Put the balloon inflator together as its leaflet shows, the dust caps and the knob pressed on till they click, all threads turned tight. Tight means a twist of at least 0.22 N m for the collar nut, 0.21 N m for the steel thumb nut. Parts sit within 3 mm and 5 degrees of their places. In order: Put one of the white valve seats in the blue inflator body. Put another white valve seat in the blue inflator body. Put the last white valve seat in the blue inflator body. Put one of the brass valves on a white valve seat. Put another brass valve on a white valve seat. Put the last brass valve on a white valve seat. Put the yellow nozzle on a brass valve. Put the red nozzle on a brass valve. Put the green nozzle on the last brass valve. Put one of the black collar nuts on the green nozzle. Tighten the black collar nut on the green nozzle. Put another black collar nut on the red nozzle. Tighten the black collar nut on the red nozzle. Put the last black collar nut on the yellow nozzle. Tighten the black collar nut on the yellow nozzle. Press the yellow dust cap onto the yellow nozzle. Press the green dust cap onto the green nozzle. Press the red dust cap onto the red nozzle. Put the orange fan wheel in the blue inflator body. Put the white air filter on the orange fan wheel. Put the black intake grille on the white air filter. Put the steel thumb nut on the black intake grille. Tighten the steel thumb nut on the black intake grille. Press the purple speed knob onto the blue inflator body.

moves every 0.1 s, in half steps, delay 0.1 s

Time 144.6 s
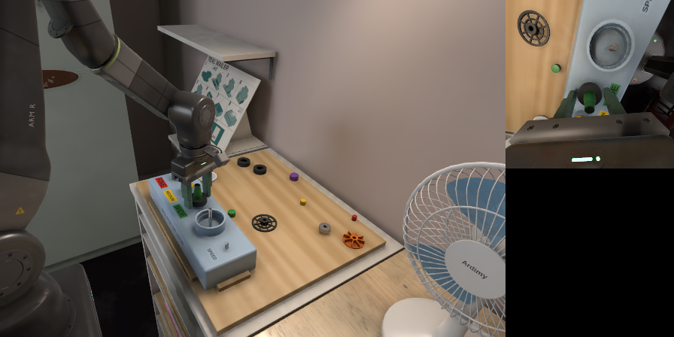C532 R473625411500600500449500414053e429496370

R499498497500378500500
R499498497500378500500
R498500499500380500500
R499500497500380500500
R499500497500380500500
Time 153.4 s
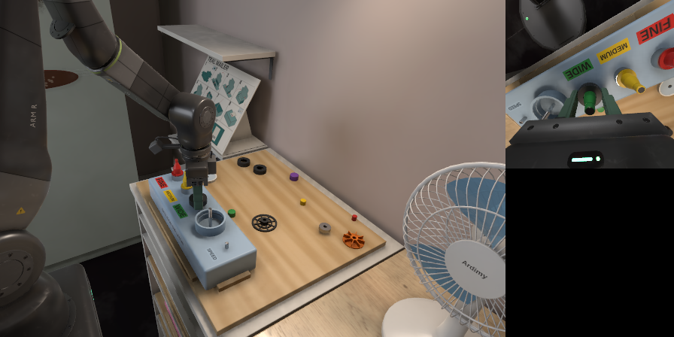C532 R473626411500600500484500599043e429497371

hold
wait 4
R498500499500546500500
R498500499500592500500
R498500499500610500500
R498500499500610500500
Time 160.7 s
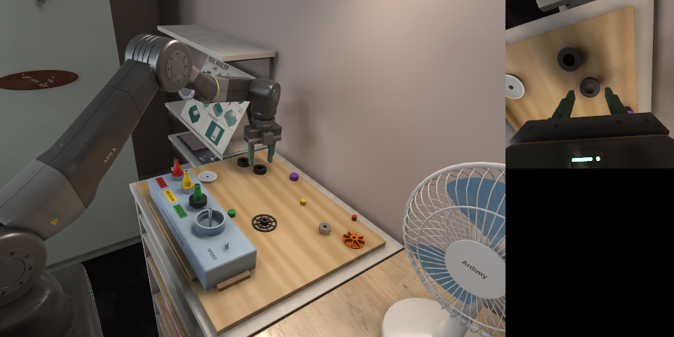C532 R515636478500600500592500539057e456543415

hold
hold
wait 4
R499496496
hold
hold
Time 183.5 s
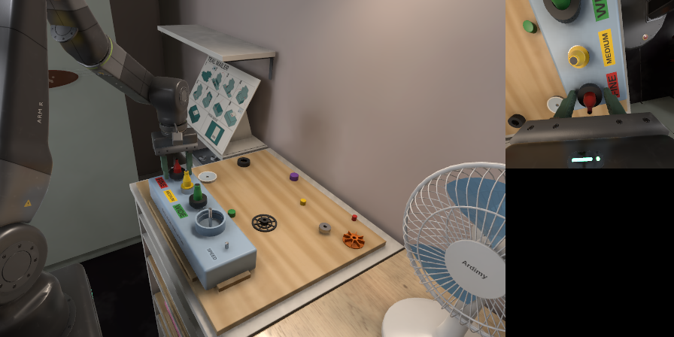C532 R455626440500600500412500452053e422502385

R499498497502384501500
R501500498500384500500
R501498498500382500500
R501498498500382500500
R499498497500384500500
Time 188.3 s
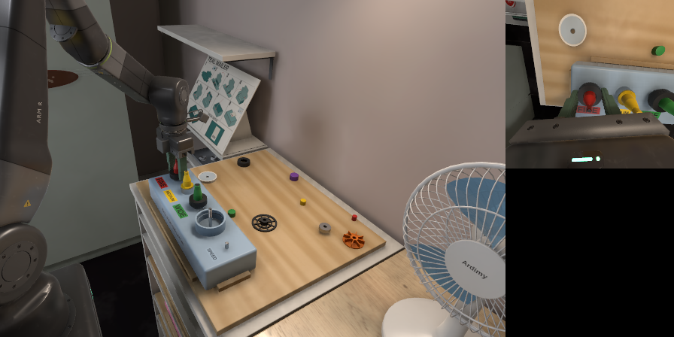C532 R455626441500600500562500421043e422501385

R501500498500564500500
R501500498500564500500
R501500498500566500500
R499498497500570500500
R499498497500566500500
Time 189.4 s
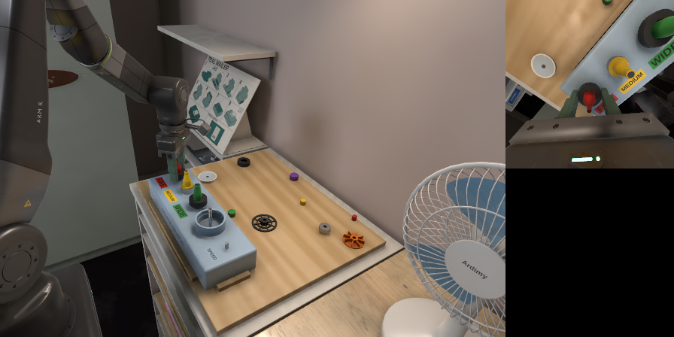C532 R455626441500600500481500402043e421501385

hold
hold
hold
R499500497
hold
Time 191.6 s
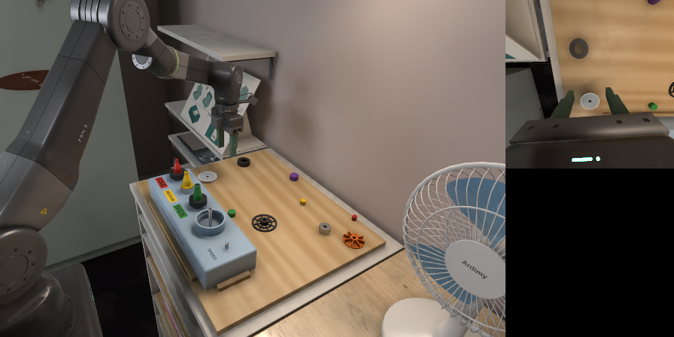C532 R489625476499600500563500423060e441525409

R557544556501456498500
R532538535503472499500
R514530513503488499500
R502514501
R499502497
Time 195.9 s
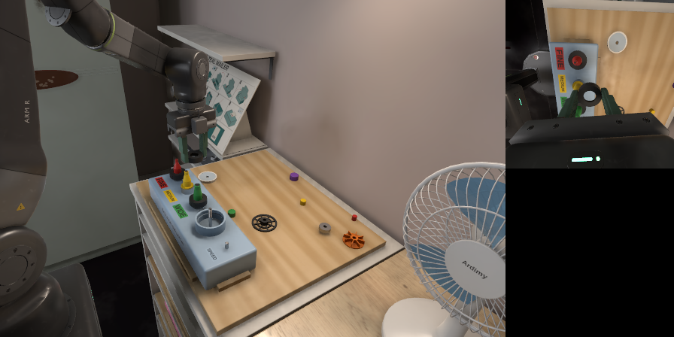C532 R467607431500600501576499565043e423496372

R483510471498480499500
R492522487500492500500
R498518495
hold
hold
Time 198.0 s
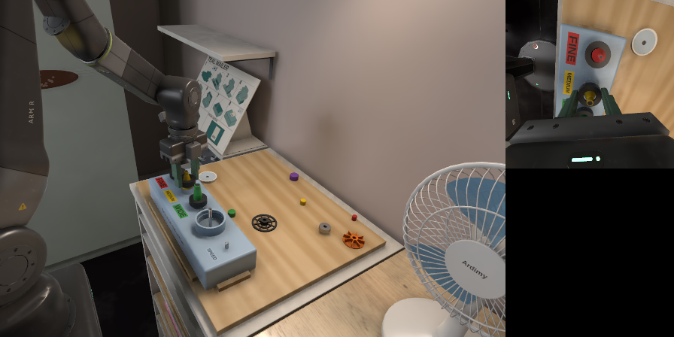C532 R464622426500600500567500574043e424497375

R498510499
hold
hold
R499502497500546500500
R499502497500592500500
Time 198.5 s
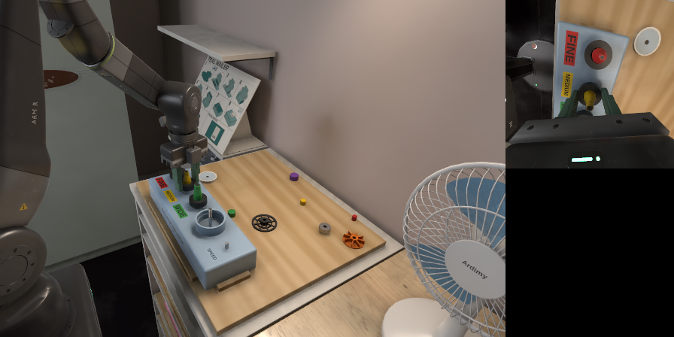C532 R464624426500600500567500574043e425498376

R499502497500610500500
R499502497500612500500
R499502497500614500500
R499502497500614500500
R498502499500614500500
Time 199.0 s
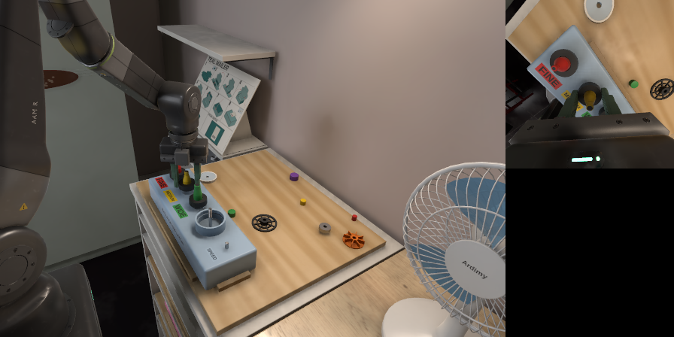C532 R464625426500600500599500489043e425498376

R501502498500614500500
R501502498500614500500
R501502498500614500500
R501502498500614500500
R501502498500614500500
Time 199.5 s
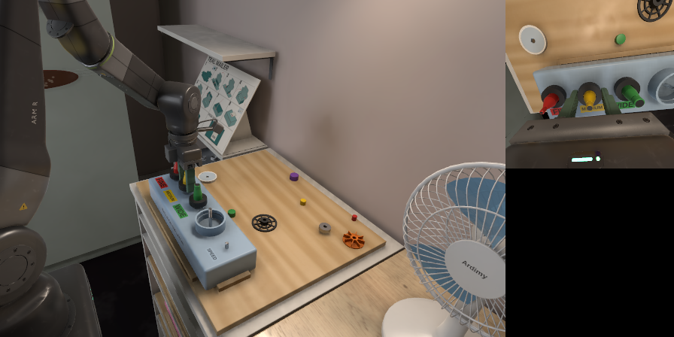C532 R464625426500600500541500409043e425498376

R501502498500614500500
R501502498500612500500
R501502498500612500500
R501502498500614500500
R501502498500614500500
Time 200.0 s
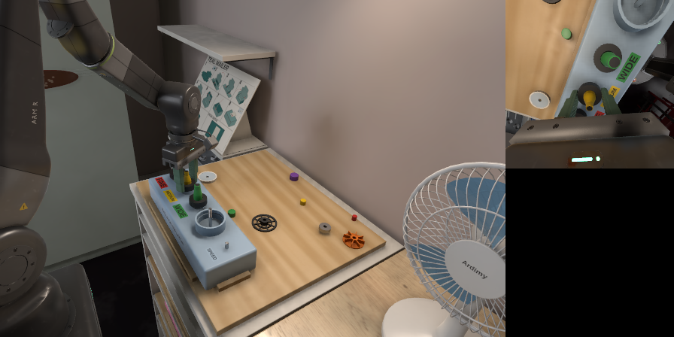C532 R464625426500600500442500418043e425498376

R501502498500614500500
R501502498500614500500
R499502497500606500500
R499502497500568500500
R499502497500526500500
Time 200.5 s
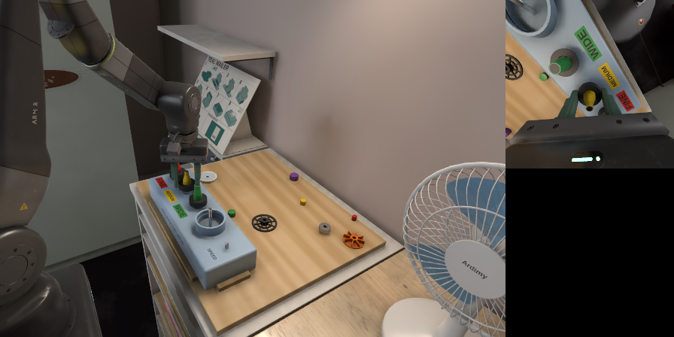C532 R464625426500600500400500507043e425498377

hold
hold
R499502497500500500510
hold
hold
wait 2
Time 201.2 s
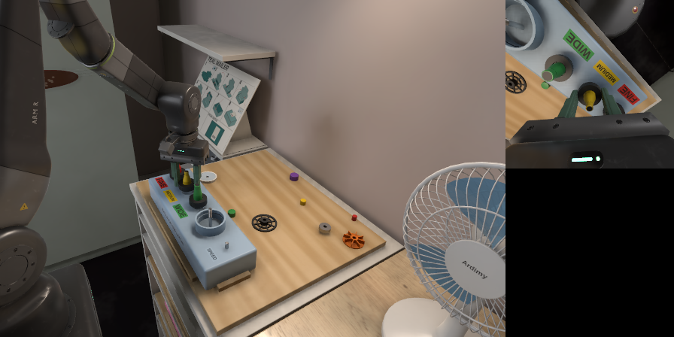C532 R464625426500600500402500518051e425498377

hold
R501498498500492500500
R501498498500452500500
R501498498500406500500
R499498497500384500500
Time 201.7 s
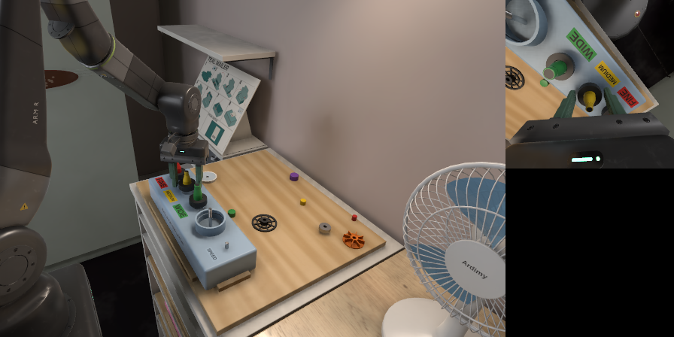C532 R464625426500600500400500503053e425498377

R499498497500380500500
R499498497500380500500
R501498498500380500500
R501500498500378500500
R501500498500378500500
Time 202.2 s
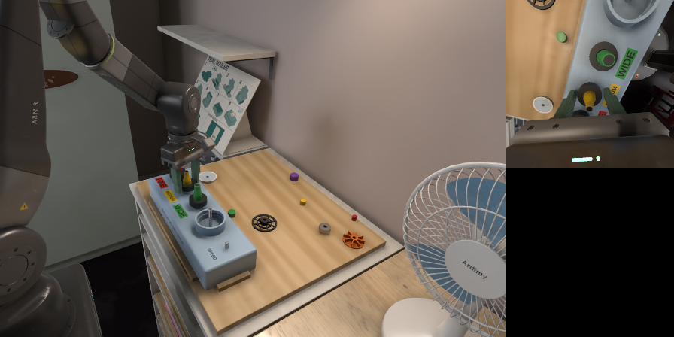C532 R464625426500600500451500413053e425498377

R499500497499380502500
R499498497500380500500
R499498497500380500500
R499498497500378500500
R501498498500378500500
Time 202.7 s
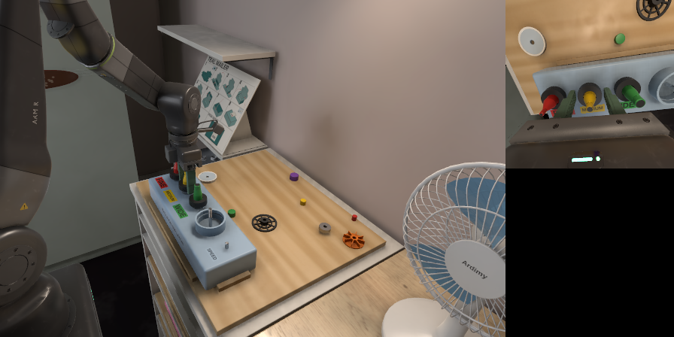C532 R464625426500600500558500418053e425498377

R501498498500380500500
R498498499500380500500
R498500499500380500500
R501500498500380500500
R501498498500378500500
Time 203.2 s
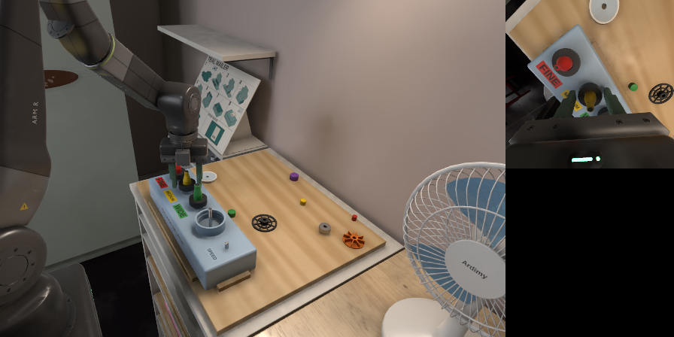C532 R464625426500600500599500517053e425498377

R499498497500378500500
R499498497500380500500
R501500498500380500500
R501498498500380500500
R499498497500380500500
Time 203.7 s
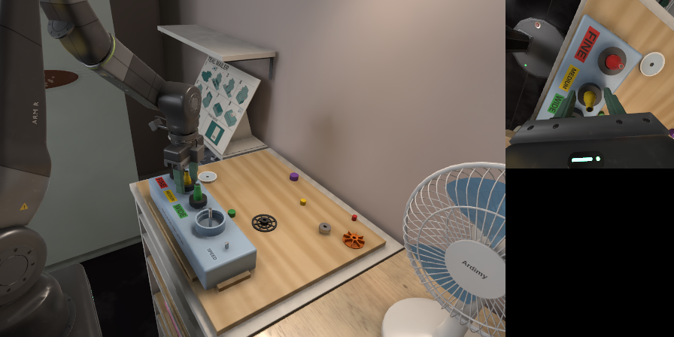C532 R464625426500600500528500596053e425498377

R499498497502378501500
R499500497502378501500
R501498498500388500479
R501498498500430500500
R499500497500474500500
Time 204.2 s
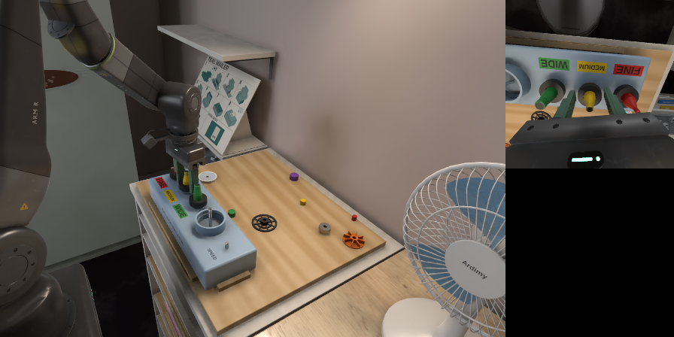C532 R464625426500600500427500568053e425498377

R499500497
hold
hold
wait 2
R499500497500550500500
R499500497500600500500
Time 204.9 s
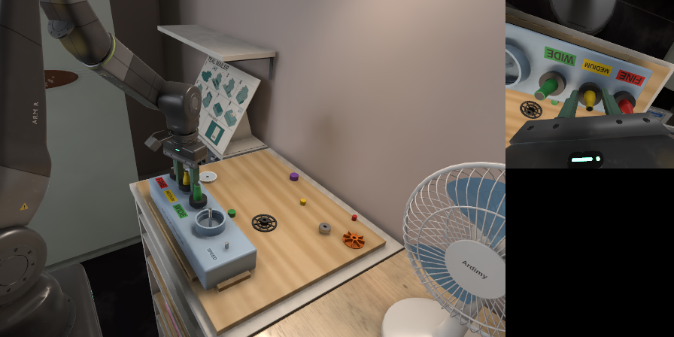C532 R464625426500600500420500560043e425498377

R499500497500620500500
R499500497500620500500
R499500497500620500500
R499500497500620500500
R499500497500622500500
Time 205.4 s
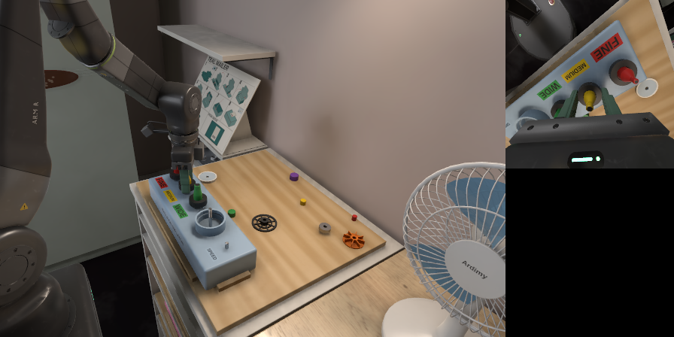C532 R464625426500600500509500600043e425498376

R498500499500622500500
R498500499500620500500
R498500499500620500500
R498500499500622500500
R500500500500622500500
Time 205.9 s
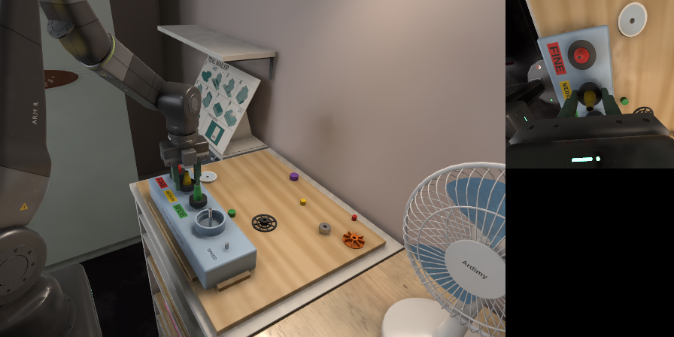C532 R464625426500600500594500535043e425498376

R500500500500620500500
R500500500500620500500
R500500500500622500500
R500500500500622500500
R501500498500620500500
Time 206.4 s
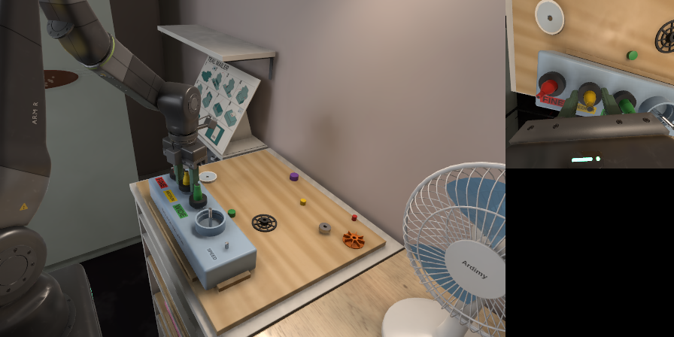C532 R464625426500600500572500430043e425498377

R501500498500620500500
R501500498500622500500
R501500498500622500500
R501500498500620500500
R501500498500620500500
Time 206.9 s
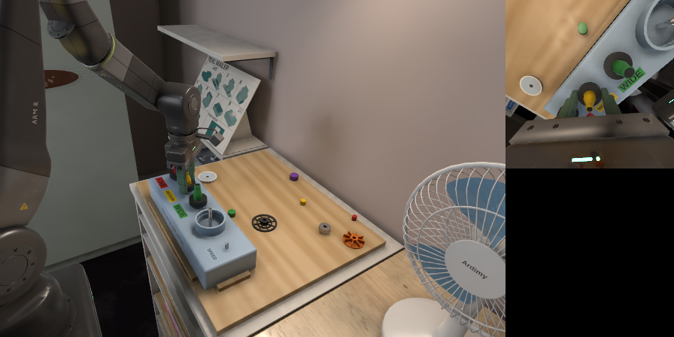C532 R464625426500600500469500405043e425498377

R501502498500622500500
R501502498500622500500
R501502498500622500500
R499502497500612500510
R499502497500570500509
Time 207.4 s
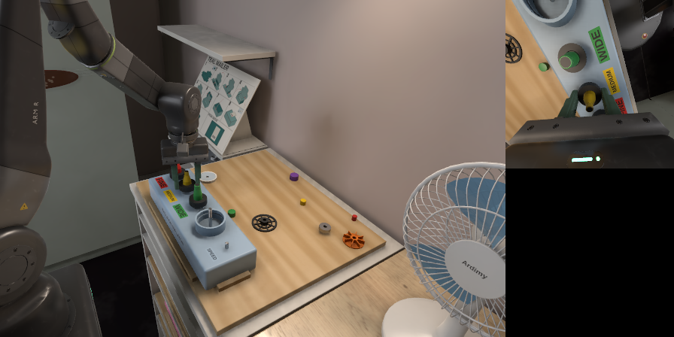C532 R464625426500600500401500487043e425498377

R499500497500526500500
hold
hold
hold
hold
hold
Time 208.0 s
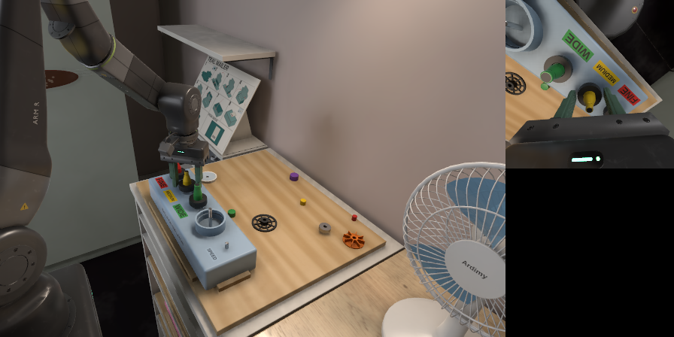C532 R464625426500600500402500519052e425498377

R501500498500452500500
R501500498500402500500
R501500498500380500500
R499498497502378501500
R499498497502380501500
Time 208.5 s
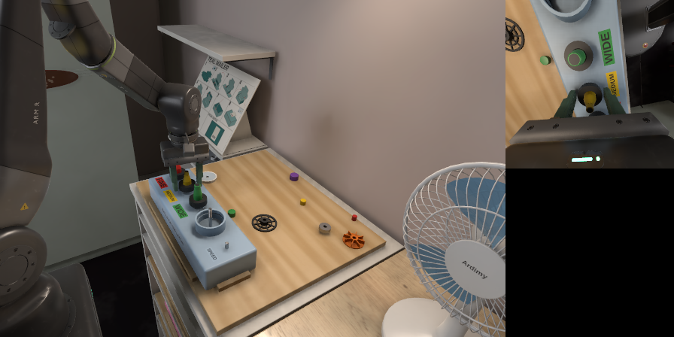C532 R464626426500600500412500452052e425498377

R499498497500380500500
R499500497500378500500
R500500500500378500500
R501498498500380500500
R499498497500380500500
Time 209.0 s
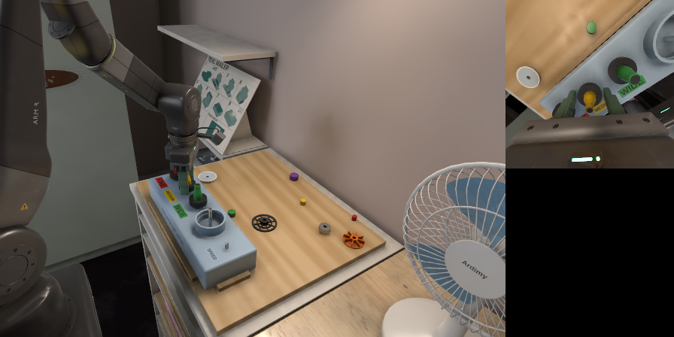C532 R464626426500600500506500400052e425498377

R499498497500380500500
R501500498500380500500
R501500498500380500500
R501498498500378500500
R499498497500378500500
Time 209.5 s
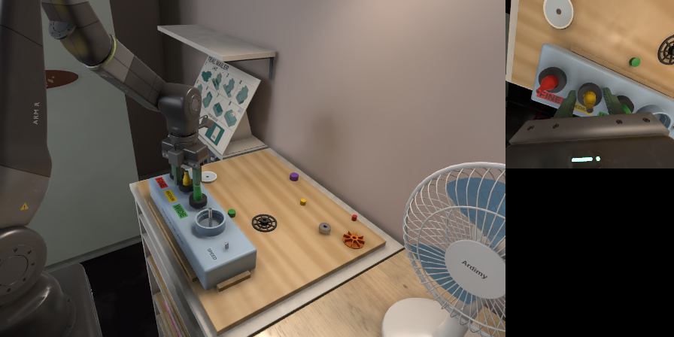C532 R464626426500600500592500461052e425498377

R499498497500380500500
R498500499500380500500
R500500500500380500500
R501498498500380500500
R499498497500378500500
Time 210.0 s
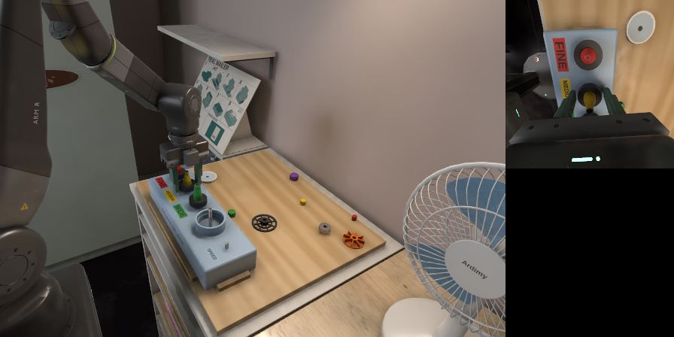C532 R464626426500600500575500566052e425498377

R499498497502378501500
R499500497502380501500
R501498498500380500500
R501498498501380498500
R501498498500380500500
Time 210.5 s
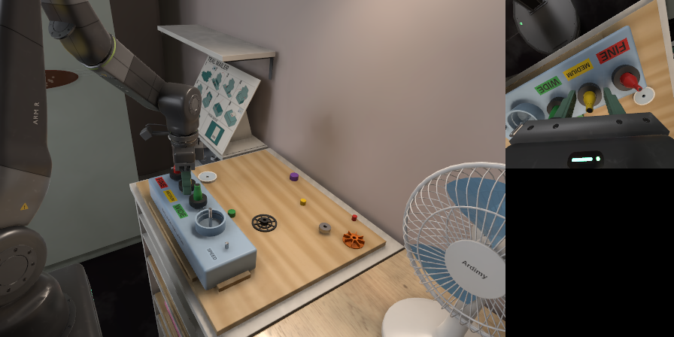C532 R464625426500600500473500596052e425498377

R499500497500386500480
R499500497500428500500
R499498497500474500500
hold
hold
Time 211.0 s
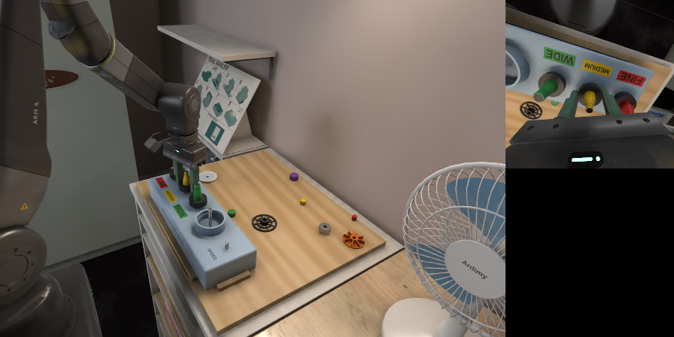C532 R464625426500600500420500560043e425498377

hold
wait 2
R501500498502550501500
R501500498502600501500
R501500498500618500500
R501500498500620500500
